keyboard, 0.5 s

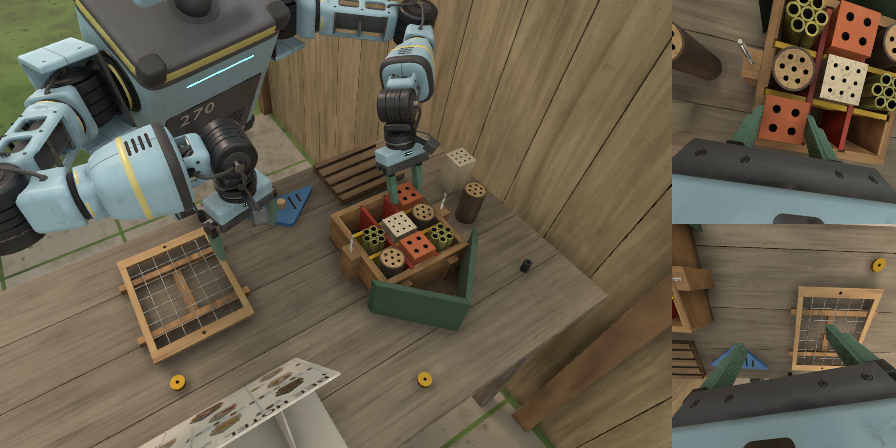R -150 651 503, 0 100 0, -69 0 -73, 110. L 180 742 701, 19 92 -34, -86 -1 -50, 55. Base. Camera 1651, 2 77 63, 100 -2 0

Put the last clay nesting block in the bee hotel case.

L> f1 w1 z15
